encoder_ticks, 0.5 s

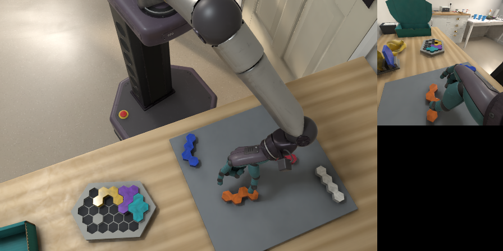R joints 10 65 24 73 113 -83 11, 605 -130 68, 34 -43 -84, -78 -62 0, 47, tips 15 4 125, 15 89 126, 6 43 74, -10 40 66, -22 39 60. Torso joints 730. Base. Camera 740 -391 1049, -33 24 -91, 59 81 0
2165,2793,2321,2879,3338,1103,2170,47,15,4,125,15,89,126,6,43,74,-10,40,66,-22,39,60,730,0,0,2048

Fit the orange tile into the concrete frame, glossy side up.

2166,2862,2303,2816,3318,1125,2168,47,15,4,125,15,89,126,6,43,75,-10,40,66,-21,39,60,730,0,0,2048
